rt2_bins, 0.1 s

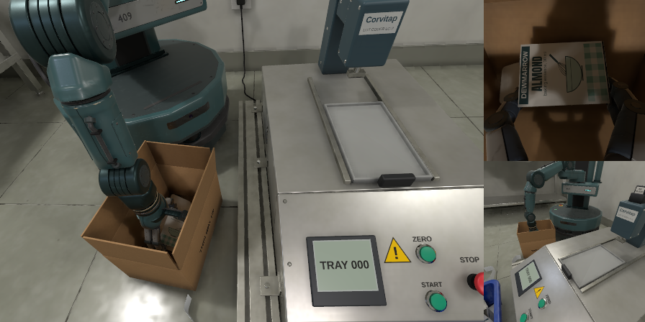R 418 -215 61, -6 7 -100, 59 -80 -9, 90, tips 0 -53 123, 10 51 123, -10 51 124. Camera 778 -247 614, -52 42 -74, 67 74 -5

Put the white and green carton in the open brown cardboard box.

0 128 128 128 128 128 128 32 128 126 128 128 130 128 128 129 128
